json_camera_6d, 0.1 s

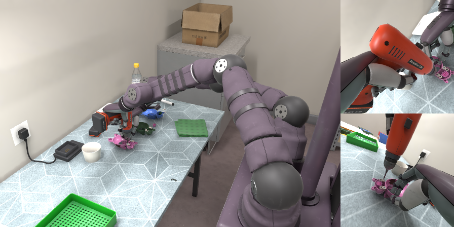R -199 114 1396, -15 98 12, -76 -4 -64, 0, tips 15 36 139, 23 49 140, 6 50 140, -9 36 58, -23 36 52. L -239 69 1231, -25 87 41, 73 45 -52, 0, tips 58 -42 128, 17 -18 84, 5 -24 73, -8 -21 68, -19 -20 78. Camera 1505, 2 -87 -50
{"right": {"position": [-0.199, 0.114, 1.396], "rotation": [0.628, 0.186, -0.756, -0.763, -0.043, -0.645], "gripper": 0.000, "thumb": [0.015, 0.036, 0.139], "index": [0.023, 0.049, 0.140], "middle": [0.006, 0.050, 0.140], "ring": [-0.009, 0.036, 0.058], "little": [-0.023, 0.036, 0.052]}, "left": {"position": [-0.239, 0.069, 1.231], "rotation": [0.639, -0.169, 0.750, 0.726, 0.454, -0.517], "gripper": 0.000, "thumb": [0.058, -0.042, 0.128], "index": [0.017, -0.018, 0.084], "middle": [0.005, -0.024, 0.073], "ring": [-0.008, -0.021, 0.068], "little": [-0.019, -0.020, 0.078]}}

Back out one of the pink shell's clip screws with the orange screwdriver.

{"right": {"position": [-0.198, 0.118, 1.398], "rotation": [0.628, 0.187, -0.756, -0.764, -0.037, -0.644], "gripper": 0.000, "thumb": [0.015, 0.058, 0.130], "index": [0.020, 0.036, 0.134], "middle": [0.005, 0.039, 0.135], "ring": [-0.009, 0.036, 0.058], "little": [-0.023, 0.036, 0.052]}, "left": {"position": [-0.239, 0.065, 1.229], "rotation": [0.639, -0.169, 0.750, 0.726, 0.454, -0.516], "gripper": 0.000, "thumb": [0.072, -0.052, 0.118], "index": [0.017, -0.016, 0.080], "middle": [0.004, -0.028, 0.070], "ring": [-0.009, -0.024, 0.065], "little": [-0.018, -0.018, 0.071]}}
